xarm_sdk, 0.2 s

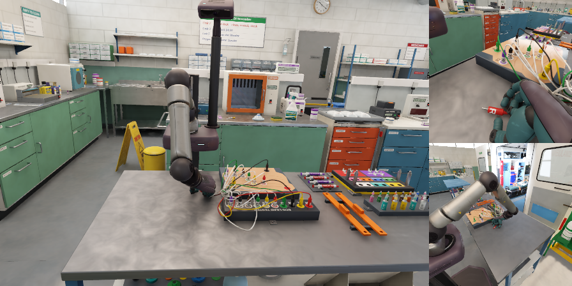R 443 82 -1, -51 -15 -85, -33 94 3, 12, tips 18 28 107, 17 66 108, 7 43 74, -10 40 66, -21 38 60. Base. Camera 1384 43 506, -95 9 -30, 7 100 5
arm.set_servo_cartesian([442.6, 82.1, -0.6, 177.9, -32.0, -159.4])
arm.set_gripper_position(102)
arm.move_thumb(17.7, 28.2, 106.6)
arm.move_index(17.4, 66.0, 108.0)
arm.move_middle(6.5, 43.5, 74.1)
arm.move_ring(-9.6, 40.0, 65.8)
arm.move_little(-20.9, 38.5, 59.8)
base.move(0.0, 0.0, 0.0)

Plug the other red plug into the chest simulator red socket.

arm.set_servo_cartesian([441.7, 81.3, -5.8, 177.8, -32.2, -158.8])
arm.set_gripper_position(103)
arm.move_thumb(17.3, 27.3, 106.4)
arm.move_index(17.5, 66.3, 108.1)
arm.move_middle(6.5, 43.6, 73.8)
arm.move_ring(-9.7, 40.0, 65.8)
arm.move_little(-20.4, 38.2, 59.5)
base.move(0.0, -0.1, 0.0)
